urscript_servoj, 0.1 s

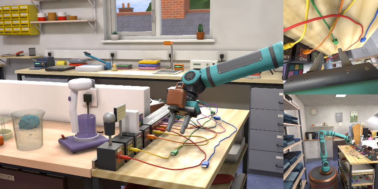R joints -25 -9 118 48 66 -94, 476 360 77, -12 69 -71, -98 -18 0, 48. Base. Camera -344 1385 471, 68 -70 -19, -72 -69 -3
servoj([-0.4338, -0.1549, 2.0611, 0.8404, 1.1550, -1.6421])
rq_move(145)
set_base([0.000, 0.000, 0.0000])

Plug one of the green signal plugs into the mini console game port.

servoj([-0.4706, -0.1228, 2.0615, 0.8389, 1.2180, -1.7485])
